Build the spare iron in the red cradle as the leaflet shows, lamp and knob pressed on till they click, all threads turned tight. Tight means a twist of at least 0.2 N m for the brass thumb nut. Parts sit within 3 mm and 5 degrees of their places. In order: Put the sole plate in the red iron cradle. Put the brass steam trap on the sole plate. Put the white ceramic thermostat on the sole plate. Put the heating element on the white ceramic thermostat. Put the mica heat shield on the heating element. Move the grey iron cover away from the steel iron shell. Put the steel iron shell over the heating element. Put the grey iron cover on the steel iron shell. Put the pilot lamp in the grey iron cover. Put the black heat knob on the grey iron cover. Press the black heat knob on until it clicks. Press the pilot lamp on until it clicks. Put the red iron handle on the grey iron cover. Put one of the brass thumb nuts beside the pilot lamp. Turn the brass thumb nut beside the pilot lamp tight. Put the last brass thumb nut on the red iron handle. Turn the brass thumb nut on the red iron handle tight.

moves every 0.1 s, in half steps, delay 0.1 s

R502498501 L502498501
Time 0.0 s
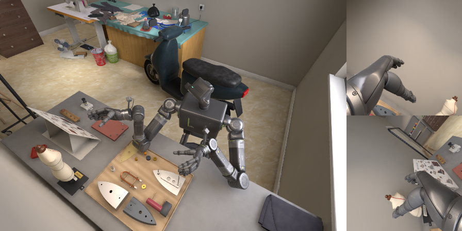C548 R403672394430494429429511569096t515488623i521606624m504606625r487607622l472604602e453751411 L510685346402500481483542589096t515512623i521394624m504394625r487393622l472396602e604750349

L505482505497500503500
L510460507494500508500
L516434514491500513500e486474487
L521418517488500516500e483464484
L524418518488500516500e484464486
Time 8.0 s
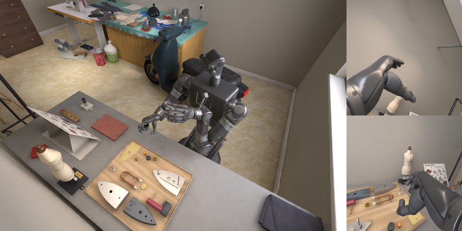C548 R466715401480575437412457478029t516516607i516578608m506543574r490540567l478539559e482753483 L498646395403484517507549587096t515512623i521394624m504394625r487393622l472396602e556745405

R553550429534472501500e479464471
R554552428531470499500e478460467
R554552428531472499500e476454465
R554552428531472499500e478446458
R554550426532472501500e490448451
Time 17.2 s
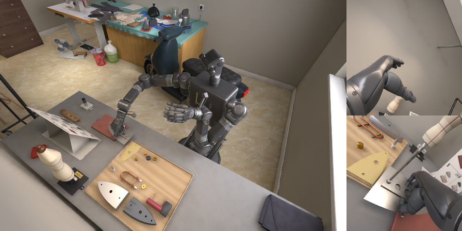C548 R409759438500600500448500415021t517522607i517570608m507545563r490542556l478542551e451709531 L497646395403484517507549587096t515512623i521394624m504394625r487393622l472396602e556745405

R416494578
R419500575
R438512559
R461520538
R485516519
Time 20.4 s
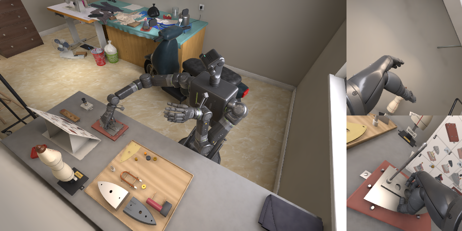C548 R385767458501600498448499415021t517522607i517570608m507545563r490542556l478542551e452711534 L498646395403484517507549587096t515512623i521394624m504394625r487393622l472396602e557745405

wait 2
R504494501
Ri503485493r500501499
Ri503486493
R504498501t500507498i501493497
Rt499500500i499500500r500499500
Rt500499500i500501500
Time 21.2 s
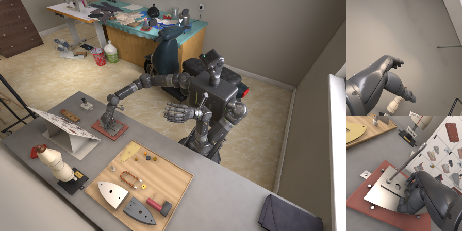C548 R386767458501600498448499415021t517522607i517570608m507545563r490543556l478542550e452711534 L498646395403484517507549587096t515512623i521394624m504394625r487393622l472396602e557745405

Rt500498500i500502500
Rt500497500i500502500
R502498499t499496500i499503500
Rt498494500i499507499m500499505r500499502l500500503
Rt498495500i499507499m500499506r500499506l500499503
Rt498496500r500499505l501498506
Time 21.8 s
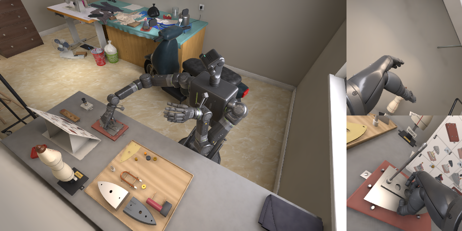C548 R386767458501600498448499415029t515516607i516576608m507545565r490541557l478542552e452711534 L498646395403484517507549587096t515512623i521394624m504394625r487393622l472396602e557745405

Rt501497500i500501500m500500506l500499503
Ri500498500m500500505r500500505l501497504
R502498501t502499499m500499505l501499503
Rr500500504l501499503
hold
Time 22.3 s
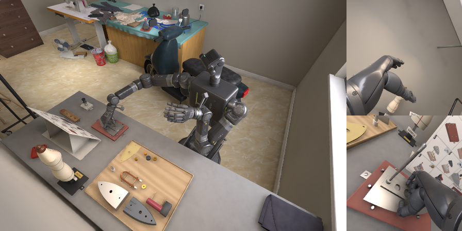C548 R386767459501600499448500415031t515514607i516578607m507544573r490540565l479539558e452711533 L498646395403484517507549587096t515512623i521394624m504394625r487393622l472396602e557745405

R504484499t501500499l500500501
R504464499
R502446499t500501499
R502444501
R502460501t500501500
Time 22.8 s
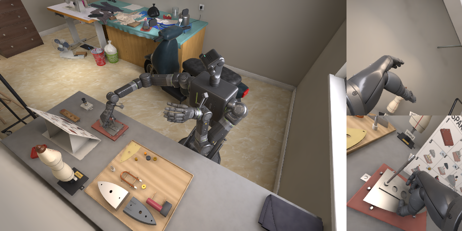C548 R386760459501600499448500415030t516516607i516578607m507543574r490540566l479539559e452709534 L498646395403484517507549587096t515512623i521394624m504394625r487393622l472396602e556745405

R502478499
hold
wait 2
Ri500500501
Rt501498504i499503506
Rt502490513i498513515
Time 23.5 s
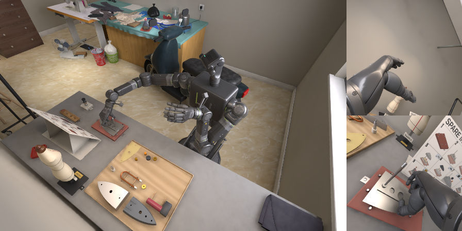C548 R385757458501600498448499415029t516516607i516578608m507543574r490540566l479539559e452708535 L498646395403484517507549587096t515512623i521394624m504394625r487393622l472396602e557745405

Rt500480516i499522515
Rt500475512i501520510
Rt501481504
Rt499491500i501506500
Rt498496499
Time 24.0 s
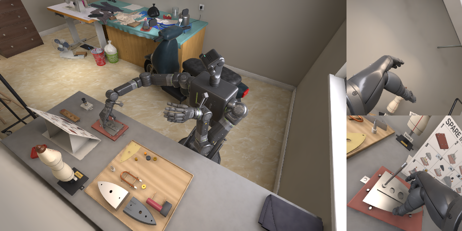C548 R386757459501600499448499415066t517491624i515602624m507543574r490540566l479539559e452708535 L498646395403484517507549587096t515512623i521394624m504394625r487393622l472396602e557745405

hold
hold
R502470501t499508501i499497501
R502442501t500514501i500492501
R502410499t500516501i500488501
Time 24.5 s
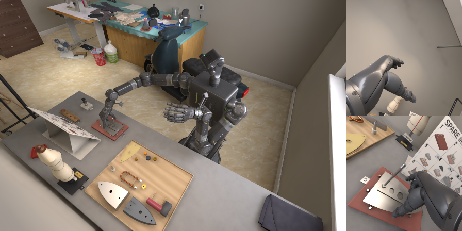C548 R385754459502600499448500415067t515492624i515604624m507543574r490540566l479539559e452708535 L497646395403484517507549587096t515512623i521394624m504394625r487393622l472396602e557745405

R504396499t500513500i500488500
R504384499t500513500i500488500
R507386496499502498500t500514500i500487500
R520396482497506497500t500515500i500486500e491466484
R534412465492510494500t500512500i500488500e495472489
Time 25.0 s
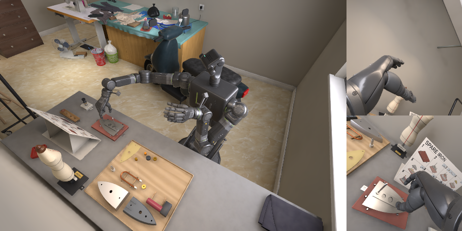C548 R386729458502600498447499415034t515514624i515583625m507543574r490540566l479539559e450701533 L498646395403484517507549587096t515512623i521394624m504394625r487393622l472396602e557745405

R551452444487516491500t500508500i500488500
R563494430484520488500t500502500i500494500
R569526422484522486500t500498500i500499500
R570538424482524487500t500499500i500499500
R570544424481524485500t500510498i501489498m500500499r500500499l500501499
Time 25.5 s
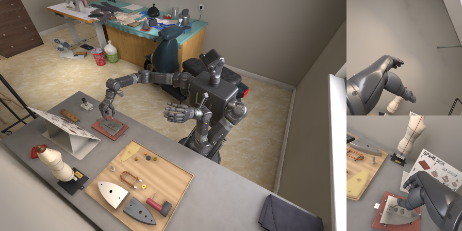C548 R399724442510599486435496425021t515522624i515572625m507543574r490540566l479539559e450699532 L498646395403484517507549587096t515512623i521394624m504394625r487393622l472396602e557745405

R570544426481522485500t500502500i500498500m499500500r500500501l500501500
R570544424482522487500t500505499i500496499r499500500e500522485
R568544425482524487500t500497501i499504501r500500501l500500501
R568544425482524487500
R570544424484522486500
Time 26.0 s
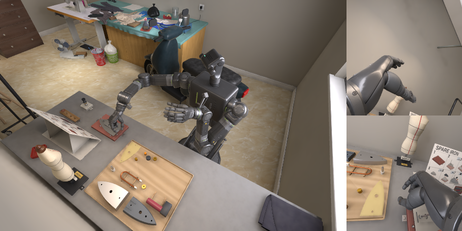C548 R416735423516593468420494440014t515526624i515567625m506543574r490540566l478540559e450705529 L498646395403484517507549587096t515512623i521394624m504394625r487393622l472396602e557745405

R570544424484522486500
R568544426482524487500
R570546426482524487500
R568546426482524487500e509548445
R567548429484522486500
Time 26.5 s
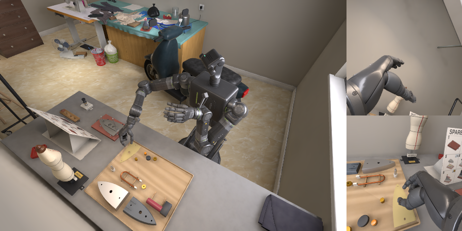C548 R433747404519585452410496457016t515525624i515569625m506543574r490540566l478539560e451716518 L498646395403484517507549587096t515512623i521394624m504394625r487393622l472396602e557745405

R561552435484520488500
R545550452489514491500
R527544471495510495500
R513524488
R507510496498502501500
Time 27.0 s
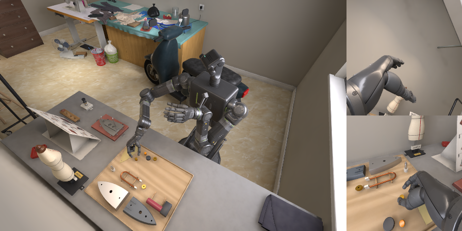C548 R444758392519579442405500469016t515525624i515569625m506543574r490540566l478539560e455728507 L498646395403484517507549587096t515512623i521394624m504394625r487393622l472396602e556745405

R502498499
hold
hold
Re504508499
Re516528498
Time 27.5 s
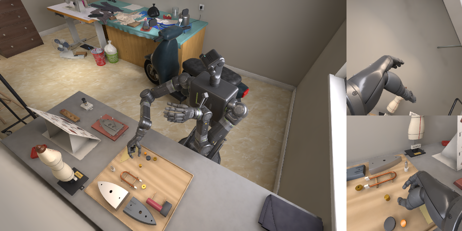C548 R444759391519579441405500470016t515525624i515569625m506543574r490540566l478539560e456729506 L498646395403484517507549587096t515512623i521394624m504394625r487393622l472396602e556745405

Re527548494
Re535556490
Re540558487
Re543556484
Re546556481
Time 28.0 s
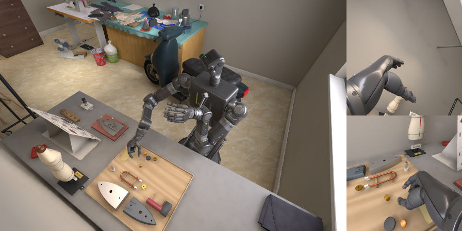C548 R444759391519579441405500470016t515525624i515569625m506543574r490540566l478539560e462739505 L498646395403484517507549587096t515512623i521394624m504394625r487393622l472396602e556745405

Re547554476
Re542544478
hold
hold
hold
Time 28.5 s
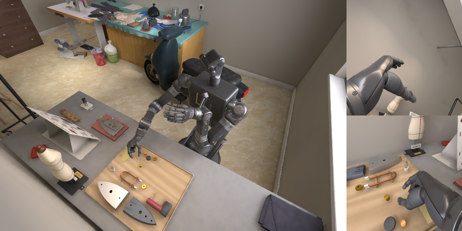C548 R444759391519579441405500470016t515525624i515569625m506543574r490540566l478539560e472750500 L498646395403484517507549587096t515512623i521394624m504394625r487393622l472396602e556745405

R513492486496506499500
R525486470491514498500
R539484454487520498500
R543490448484522496500
R537502456487518498500
R525514472491514498500
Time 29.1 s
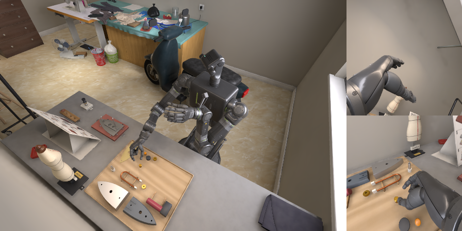C548 R450757384513573433402500481016t515525624i515569625m506543574r490540566l478539560e478754493 L498646395403484517507549587096t515512623i521394624m504394625r487393622l472396602e556745405

R513514486
hold
R502498499
hold
hold
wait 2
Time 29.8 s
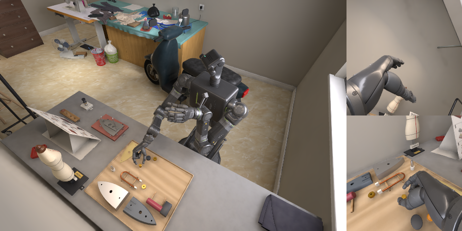C548 R453759379509571430401500487016t515525624i515569625m506543574r490540566l478539560e482756489 L498646395403484517507549587096t515512623i521394624m504394625r487393622l472396602e556745405

R501498502
hold
R501498502
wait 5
R502512499
R502526499
R502532501
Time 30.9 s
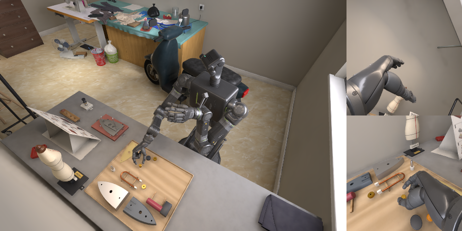C548 R453760380509571430401500487016t515525624i515569625m506543574r490540566l478539560e482756490 L498646395403484517507549587096t515512623i521394624m504394625r487393622l472396602e556745405

R502524501
R502518501
R502514499
R502508499
hold
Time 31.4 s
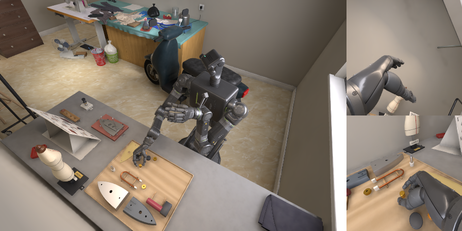C548 R453766380509571430401500487016t515525624i515569625m506543574r490540566l478539560e484758491 L498646395403484517507549587096t515512623i521394624m504394625r487393622l472396602e556745405

hold
hold
Rt500506500i500495500
hold
Rt500506500i500495500
Rt500505500i500495500
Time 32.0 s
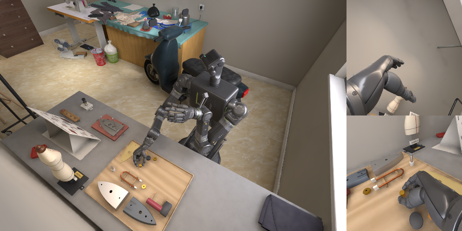C548 R453767380509571430401500487010t515529624i515565625m506543574r490540566l478539560e485758491 L498646395403484517507549587096t515512623i521394624m504394625r487393622l472396602e556745405

Rt500504500i500495500
Rt500504500i501495500
Rt500503499i500496499
Rt500509497i501491497m500500498r500500498l501500498
Rt501516494i502485494m501500497r500500497
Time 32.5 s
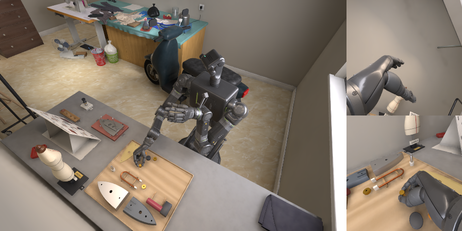C548 R453767380509571430401500487005t515532625i516562626m506543574r490540566l478539560e485758491 L498646395403484517507549587096t515512623i521394624m504394625r487393622l472396602e556745405

Rt502517494i503484494l501500497
Rt502518494i503484494m500500497r500500497
Rm500500497r500500497l500500498
Rm500500497r500500497l500500498
Rm500500497r500500497l500500498
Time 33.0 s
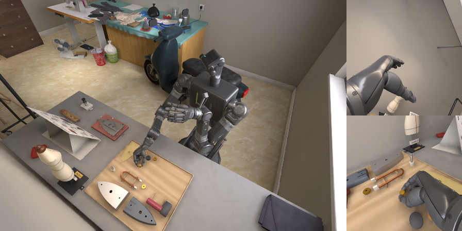C548 R453767380509571430401500487004t515533624i516561625m507543569r490540562l479539556e485758491 L498646395403484517507549587096t515512623i521394624m504394625r487393622l472396602e556745405

hold
R502494501m500500497r500501497l500501498
R502478501
R502458501m500500497r500501497l500501498e485486492
R497428505e476476488
R491410513e468470488
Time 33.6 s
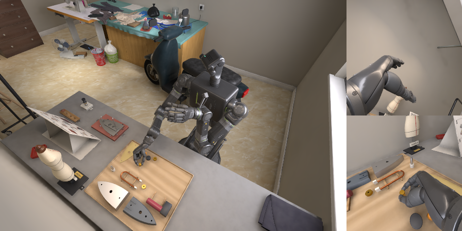C548 R453762380509571430401500487004t515533624i516561625m507544564r490541557l479541553e484757490 L498646395403484517507549587096t515512623i521394624m504394625r487393622l472396602e556745405

R474408539m500501499r499501499l500501499
R455420563
R438436582
R433448588m500501499r500502499
R430456591e459476574
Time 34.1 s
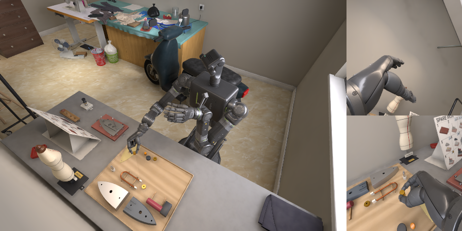C548 R443743392509571430401500487004t515533624i516561625m507544563r490542556l478542551e475751495 L498646395403484517507549587096t515512623i521394624m504394625r487393622l472396602e556745405

R434458589500498500500
R432458590
R434458589
R432456590
R434458589
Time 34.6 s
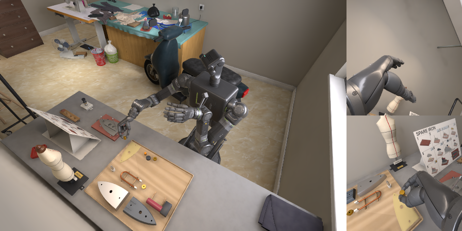C548 R425733414510571430401500486004t515533624i516561625m507545562r490543556l478542551e466745512 L498646395403484517507549587096t515512623i521394624m504394625r487393622l472396602e556745405

R432456590
R432458590
R432456590e484456561
R432458590
R432464590t503517494
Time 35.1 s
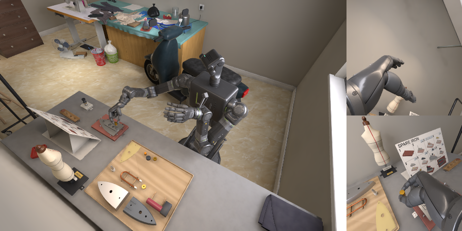C548 R408723437510571430401500486004t515533624i516561625m507545562r490543556l478542551e461736528 L498646395403484517507549587096t515512623i521394624m504394625r487393622l472396602e556745405

R433478588
R441518579
R455560561
R475596536
R490610515
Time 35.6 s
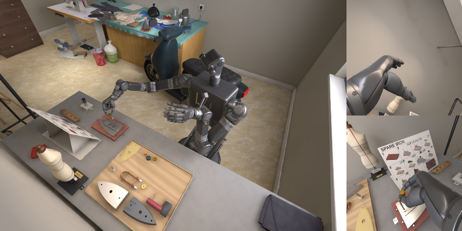C548 R393728455510571430401500486004t516533624i516561625m507545562r490543556l478542551e462732539 L498646395403484517507549587096t515512623i521394624m504394625r487393622l472396602e557745405

R501616502
R502612499
R504592499
R502568499
R504536499
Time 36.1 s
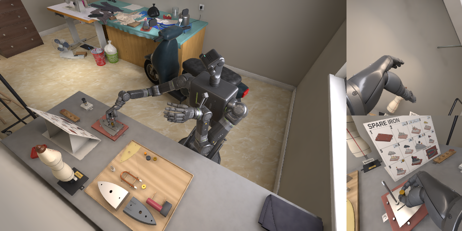C548 R392754456510571430401500486004t516533624i516561625m507545562r490543556l478542551e470742540 L498646395403484517507549587096t515512623i521394624m504394625r487393622l472396602e557745405

hold
hold
R502496501
hold
R502496501500498500500
R502496499
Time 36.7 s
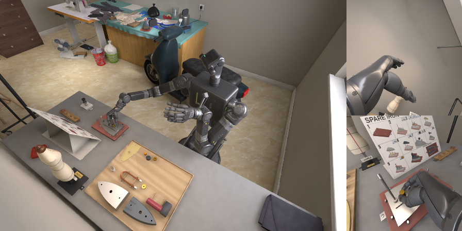C548 R392757456510571430401500486004t516533624i516561625m507545562r490543556l478542551e472744540 L498646395403484517507549587096t515512623i521394624m504394625r487393622l472396602e556745405

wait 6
R504496499
hold
hold
R502496499
hold
R500496500498500501500
R501498502496500499500
